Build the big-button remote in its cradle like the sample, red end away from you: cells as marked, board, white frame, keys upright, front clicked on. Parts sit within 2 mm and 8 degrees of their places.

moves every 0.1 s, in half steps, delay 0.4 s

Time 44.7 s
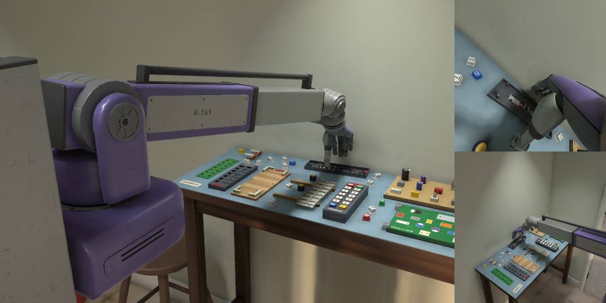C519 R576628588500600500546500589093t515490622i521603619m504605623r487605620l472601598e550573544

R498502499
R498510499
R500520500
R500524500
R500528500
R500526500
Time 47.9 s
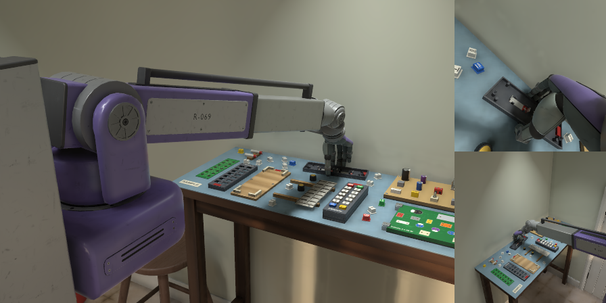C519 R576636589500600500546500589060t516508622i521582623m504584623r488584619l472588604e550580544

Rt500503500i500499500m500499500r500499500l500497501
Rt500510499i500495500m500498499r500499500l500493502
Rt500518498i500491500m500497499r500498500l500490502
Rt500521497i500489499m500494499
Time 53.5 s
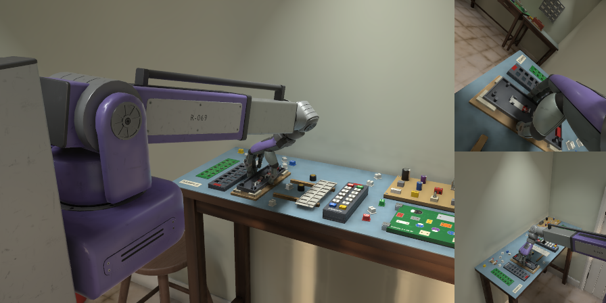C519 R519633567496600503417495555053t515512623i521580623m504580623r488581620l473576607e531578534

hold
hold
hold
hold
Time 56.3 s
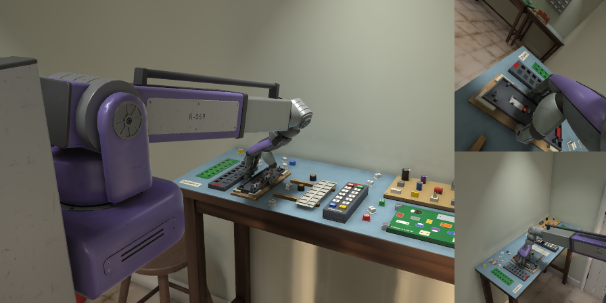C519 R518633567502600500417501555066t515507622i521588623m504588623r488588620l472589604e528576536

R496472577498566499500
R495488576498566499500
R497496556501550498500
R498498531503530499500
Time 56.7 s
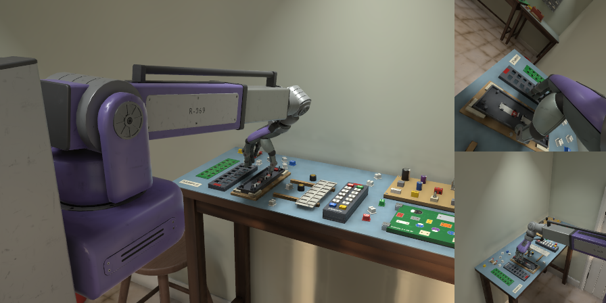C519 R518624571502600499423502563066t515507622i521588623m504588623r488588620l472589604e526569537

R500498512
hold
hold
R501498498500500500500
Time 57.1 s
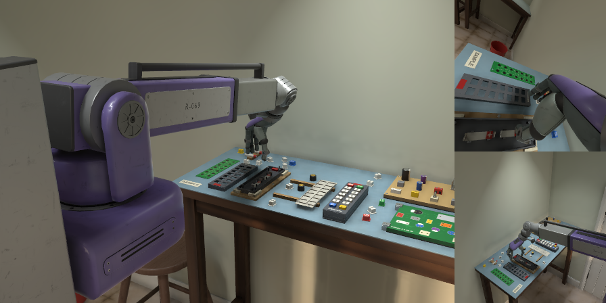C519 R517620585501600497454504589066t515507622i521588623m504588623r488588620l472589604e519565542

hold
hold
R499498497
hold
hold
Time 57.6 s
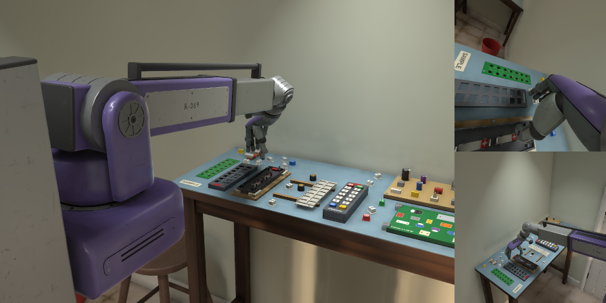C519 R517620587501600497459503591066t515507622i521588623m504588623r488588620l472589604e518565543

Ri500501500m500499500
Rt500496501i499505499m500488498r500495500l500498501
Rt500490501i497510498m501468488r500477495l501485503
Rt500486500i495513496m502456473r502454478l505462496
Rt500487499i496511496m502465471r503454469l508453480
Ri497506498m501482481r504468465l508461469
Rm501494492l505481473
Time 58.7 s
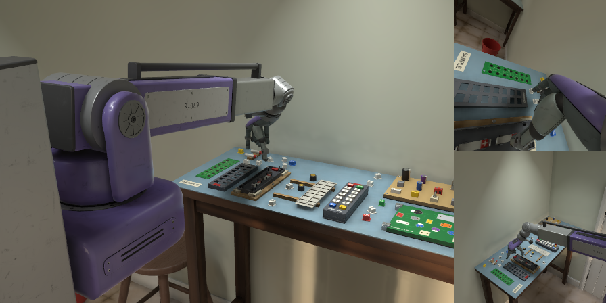C519 R517620587501600497459503591066t515490622i515603619m506539593r491532582l480535580e518566543

R500500507500508500500t500511500i500491502
R500502516500516500500t500510499i500490502
R501504526498526499500t500510494i500491498
R498506534498532499500t500511488i500491493
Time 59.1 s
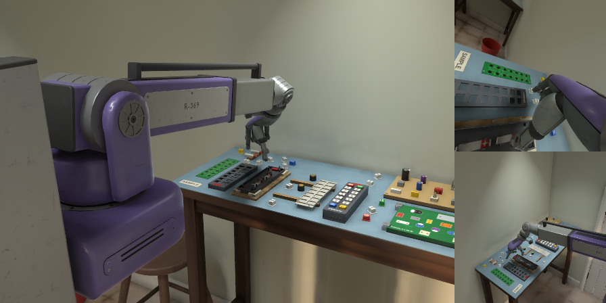C519 R517620587501600497460503592061t515493622i515602619m506536587r491531578l481533573e518566543

R501506538500536500500t500509487i500491488
R501506538501536498500t501510490i501491486
R499506537501536498500t501509493i501491490
R498508538498536499500t502510495i502490495
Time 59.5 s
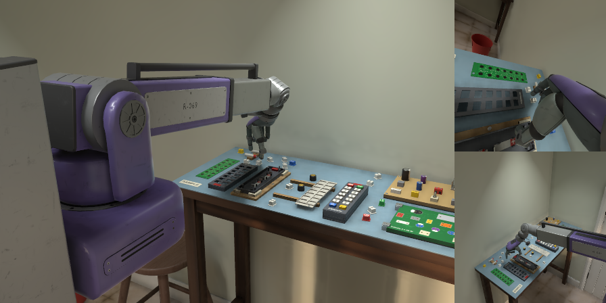C519 R517622592501600496475504597038t515508616i515588619m506536587r491531578l481532571e515566546

R500508539498536499500t501510497i501489499
R501506538500536500500t501510499i501489500
R501506538500538500500t500504500i500495500
R501506538500538500500i500496499
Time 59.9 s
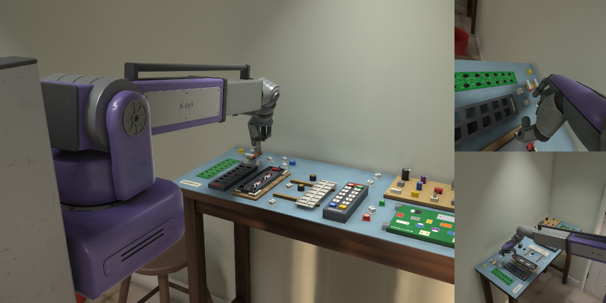C519 R517623599500600495499505600020t517521605i517576605m506536587r491531578l481532571e510568552

R501506538500536500500t500499500i500497499
R499506537500536500500t500501500
R501506538500536500500t500502500i500499500
R501506538498536499500t500502499i500497499m500500499r500500499l501500499
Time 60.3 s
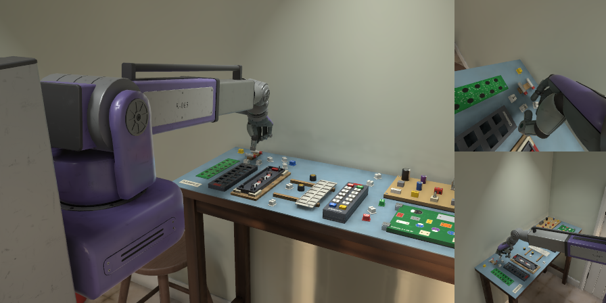C519 R517625607498600494524506597008t517528604i518567605m506536587r491531578l481532571e505569560

R501504533498532499500t500501500i500499500m501500500r500501500l501500500
R501504526500528500500t500501500i500499500r500500499
R500508516500520500500i500501500r500500501
R500520507i500501500r500499500
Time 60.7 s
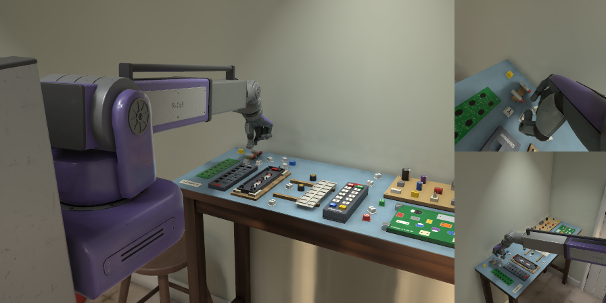C519 R517627614497600494544507589006t517529604i518565605m506536587r491531578l481532571e501570566

R500526500m499500500
R501524498
R499516497
hold
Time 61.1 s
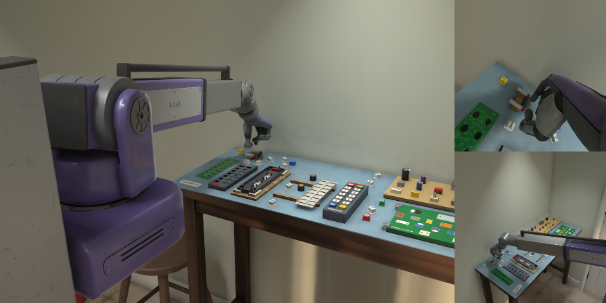C519 R517630619496600494559507580004t517531604i518564605m507536587r491531578l482532571e498573574

hold
hold
hold
hold
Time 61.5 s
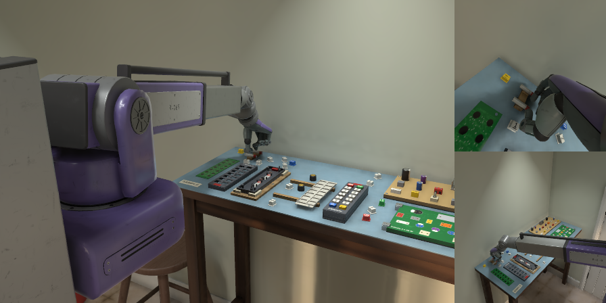C519 R517634620496600494559507580004t517531604i518564605m506536587r492531578l482532571e498576575

hold
hold
R502496497
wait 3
R500502500
R499506502500502500500
R494514506500504500500
R490520508
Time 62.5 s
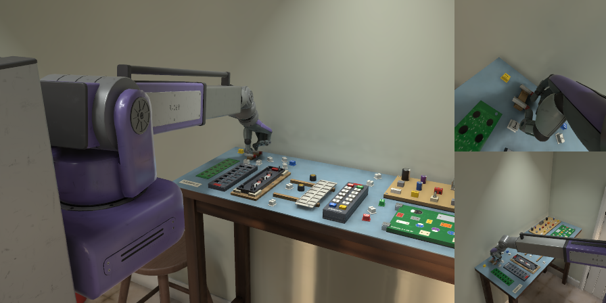C519 R517633620496600494559507581004t517531604i518564605m506536587r492531578l482532571e498576574

R490518508502502501500
R495512504t500502500i500499500
R498506499t500505500i500496499
R499502497500502500500
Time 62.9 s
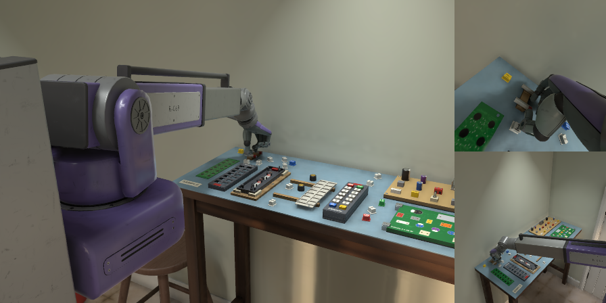C519 R517636621496600494560507580004t517531604i518564605m506536587r492531578l482532571e497578576

Ri500496500
Rt500502500i500496500
Ri500496499
Rt501502500i501495499
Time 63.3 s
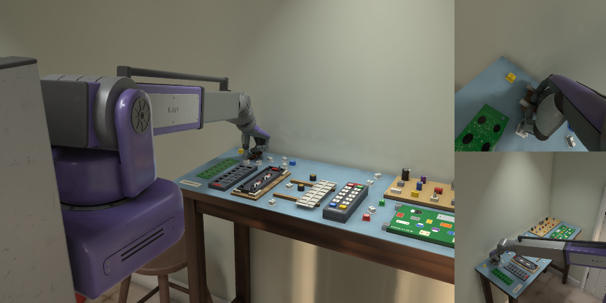C519 R516638622495600494561507579000t517534604i518562604m506536587r492531578l482532571e496581577

Rt500503500i500500499
Rt500503500
Rt500500499i500497498r500500499l501501500
Rt501502498i501495498m500499497r500500497l501500498
Rm501498496r500499496l502499497
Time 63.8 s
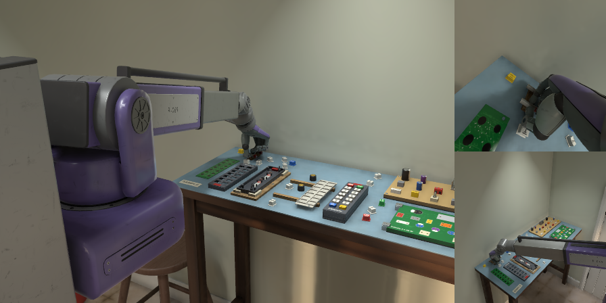C519 R516638622496600494561507579000t517537604i519559604m506536587r492531578l482532571e496581577

Rm501498496r500499496l502499496
Rt500504497i500496498m500498496r500499496l502499496
R501494498t500506497i501496498m500498496r500499496l502499496
R501486498i501495498m500499496r500499496l501500496
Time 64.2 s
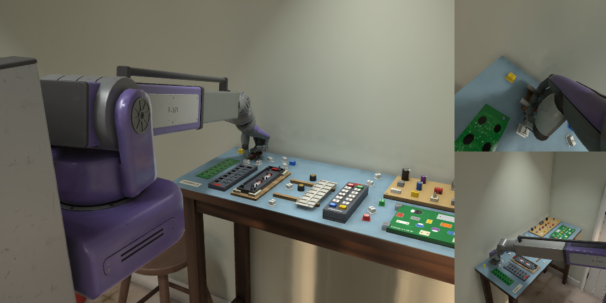C519 R516638622495600494561507579000t518538604i519557603m506535585r492531577l482532570e496581577

R500472496500496500500t500507496i501494497m500499496r500499496l501500497
R502454489500492500500m500499496r500499496l501500497
R505450475500478500500m500499496r500499496l501500497
R509462457500458500500m500499496r500499496
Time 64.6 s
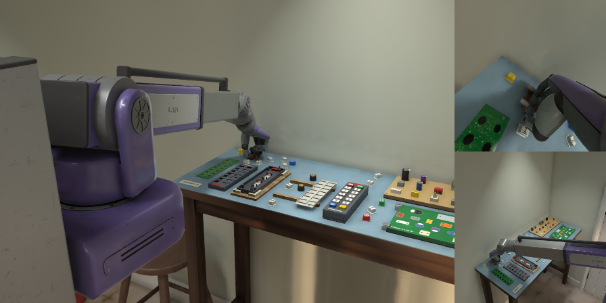C519 R516638622495600494561507579000t518538604i519557603m507533580r492530573l483530564e496580577

R513478435499440502500m500500496r500500496l500500498
R516490421499426502500
R518494415499418502500m500500497r500500497l500501498
R519498413499414502500
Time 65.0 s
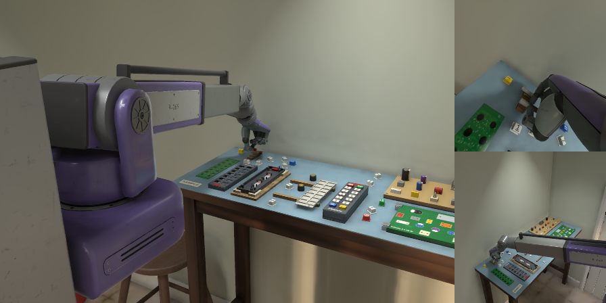C519 R516631620496600494556507583000t518538604i519556603m507532576r492529569l483530561e497574575

R519498413497416501500
R517498412497414501500t501507496m500501499r499501498
R517498412497414501500
R517498412497416501500
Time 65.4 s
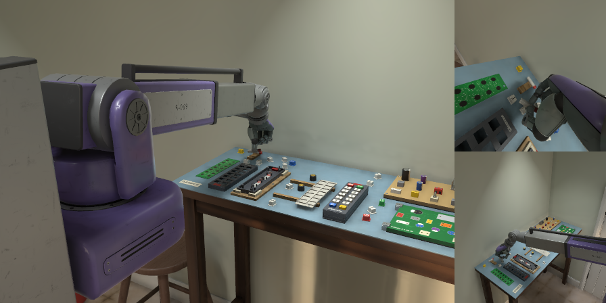C519 R519629604500600491506508599000t518538604i519556603m507532572r492528565l483531557e512572557

R516498421497424501500
R514498434497438501500
R510504455497458501500
R505514475497476501500
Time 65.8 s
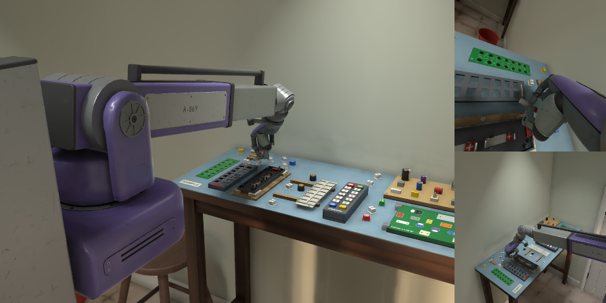C519 R522629590505600492457510590000t518538604i519556603m507532570r492529564l483531557e522572549

R502520489
R500522496
R501516498
hold
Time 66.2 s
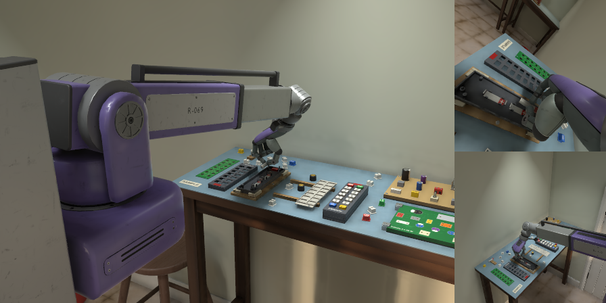C519 R525629577509599494423510562000t518538604i519556603m507533570r492529564l483531556e530572545

hold
R499498497
hold
hold
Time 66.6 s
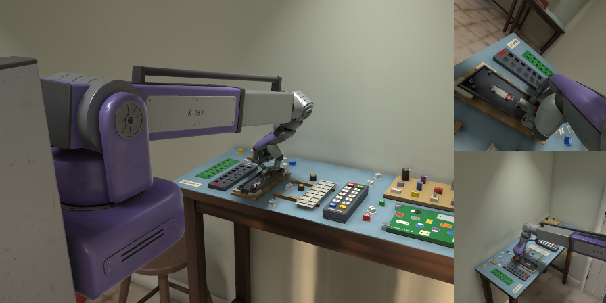C519 R525634576509599494421511560000t518538604i519556603m507533570r492529564l483531556e531575546

hold
R501500498
R501502498499498502500
R500508500496496502500
R500512500495496504500
R500512500495496504500
R500508500t501506497i501496498r500500499
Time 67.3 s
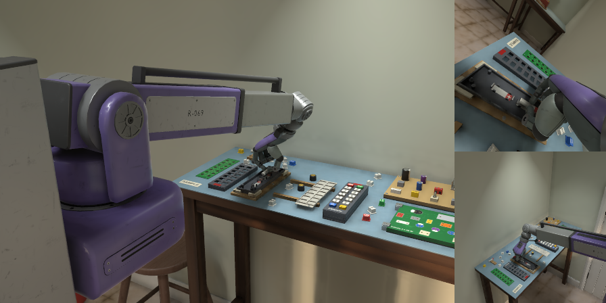C519 R525634576508599493421511560000t518538604i519556603m507533570r492529564l483531556e531576546

Rt500502499i500499499
R499502497499500502500t500499500i500501500r499500500
Rr499500500
Rt500499500i500501501r500501500
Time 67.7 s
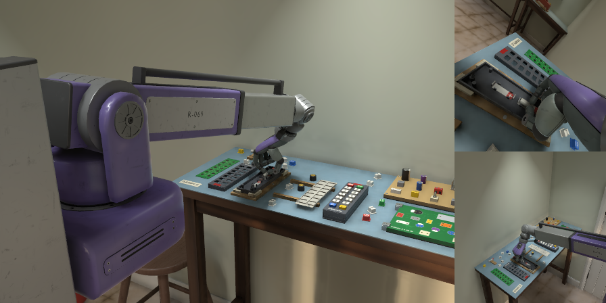C519 R525636576506599491419511558000t518538604i519556603m507533570r492529564l483531556e532578548

Rt500498500i500502501r500500499
Rt500496501i499504501r500500499
Rt500495502i499505501
Rt500497501
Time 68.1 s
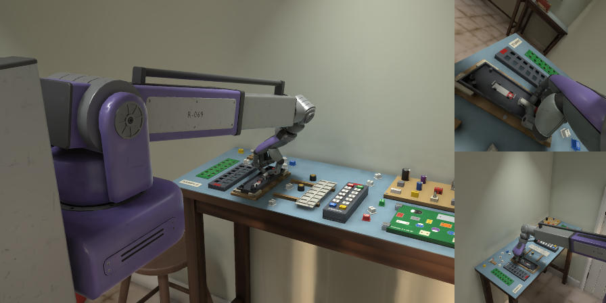C519 R525636576506599490419510558000t518537604i519557603m507533570r492529565l483531557e533578548

Rt500500499m500500506r500501504l500500506
Rt500501499m500501506r500501506l500500509
Rm500502508l500499508
Rm500501505r500500506l500501505
Rm500500507r500500505l500502504
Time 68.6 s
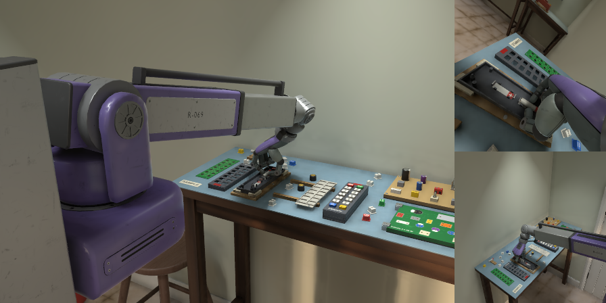C519 R525637576506599490419510558000t518532605i518562604m507533570r492529564l483531557e533579548

Rm499501506r500500505l500502504
Rm499501505r499501503
R498494499503500499500
R498486499505502499500m500501503r500501501l500500502
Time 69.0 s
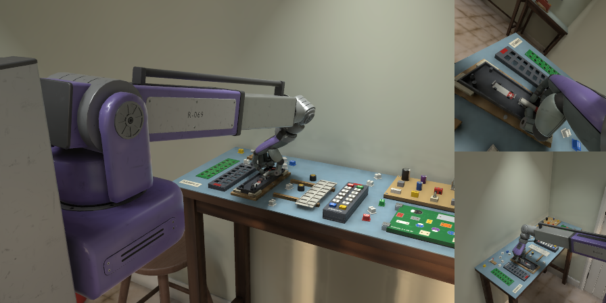C519 R525637576506599490419510558000t518533604i518563605m507534578r492530572l482530565e533579548

R498482499508504498500t500504500i501497500m500502502r500501501l500500502
R498484499506504497500t500505500i501495499m500502502
Rt500502500i500499500m500501501
Rt500502498i500498498m500500499r500500498l501500499
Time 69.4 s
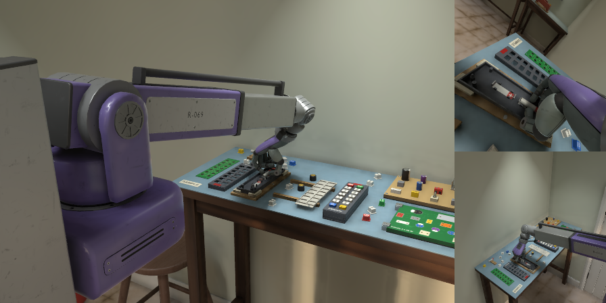C519 R525636577506599491419510558000t518533604i518563605m506535585r491531577l482532569e532578548

R501496498t500498500i500499500m500500501r500500499l501500501
R501496498502500501500t500502500i501496499m500500501r500499500
Rt500503501m500500501r500500501
Ri501496499
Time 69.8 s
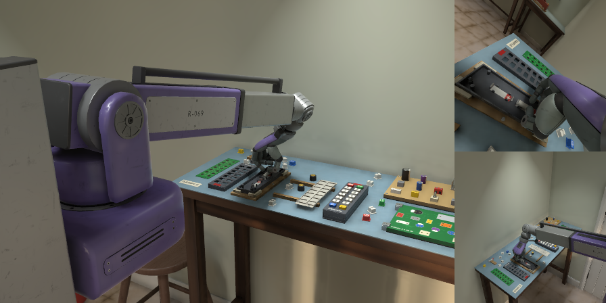C519 R525634577507600494420509560000t518537604i519560604m506536587r491531578l481532570e531576546

Rt500503500i500496499
Rt500503500
Rr500500499
R499500497
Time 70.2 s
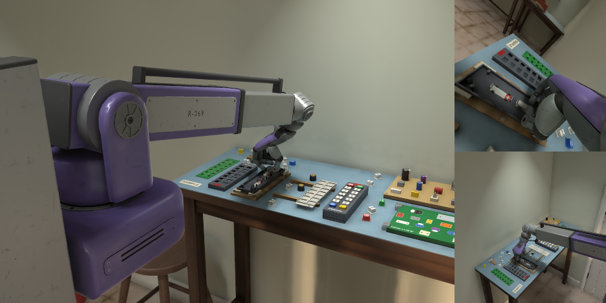C519 R525634577507600495420509560000t518539604i520556603m506536587r491531579l482532571e531576546

R499504497t500502500
R501512498t500503499
R501522498t500499499i500498499m500500499
R502528497t501501498i501496498m500499497r500499497l501500498
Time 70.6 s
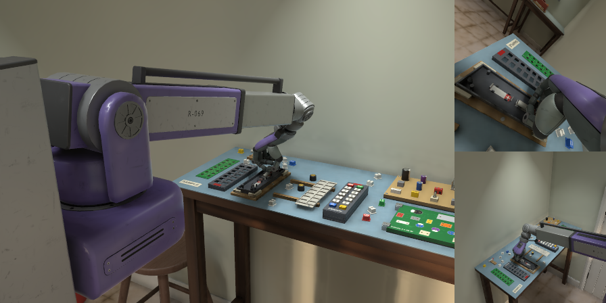C519 R525634577507600495420509560000t518541605i520554603m506536587r491532579l482532571e531576546

R502526497t501503497i501494496m500498496r500499496l502499496
R502520497t501502500i501496498m500498496r500499496
Rt500501502m500498496r500499496l501499496
Rm500498496r500499496
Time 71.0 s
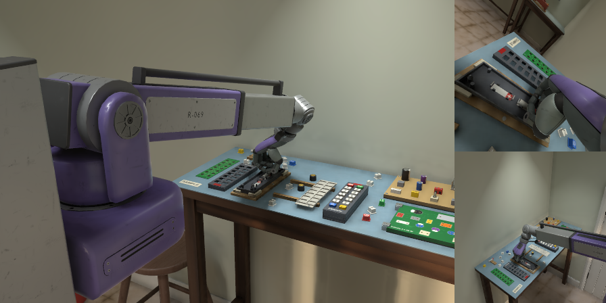C519 R525636577507600495420508560000t517542602i520554603m506536587r491532578l482532571e531578546

Rm500499496r500499496l501500497
Rr500499496
Ri500497500m500500498l500500499
R504510498t501498504i500500501m500501501r500500499l500501501
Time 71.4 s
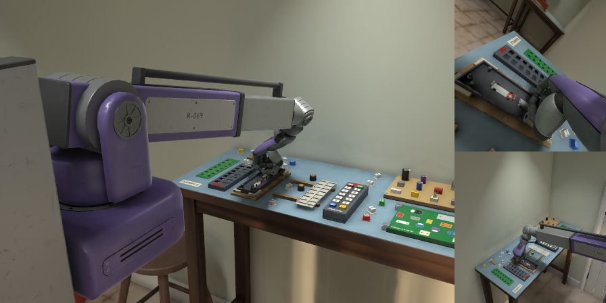C519 R525637577507600495420508560000t517542599i520553601m506534582r492530574l483531565e531579546

R503500499498502499500t500493506i498506503m500502505r500501503l500500504
R503478506500508500500t500489505i498511504m500501503r499502505l500500505
R501458517502516501500m500502507r499502505l500500505
R498448538502536504500t500492502m500501503
R498456559504554505500t500497500m500501503r500500502l500501502
